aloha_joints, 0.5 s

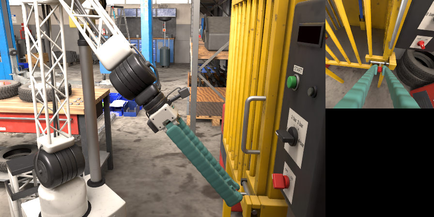R joints -11 -2 135 -119 -24 94, 672 263 867, 46 45 -77, 70 -71 0, 23. Torso joints 167. Camera 1057 -296 1304, -74 61 -29, 64 77 0
[-0.184, -0.033, 2.353, -2.081, -0.423, 1.640, 0.12, 0.167]

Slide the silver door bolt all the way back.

[-0.258, -0.061, 2.381, -2.093, -0.377, 1.706, 0.06, 0.167]
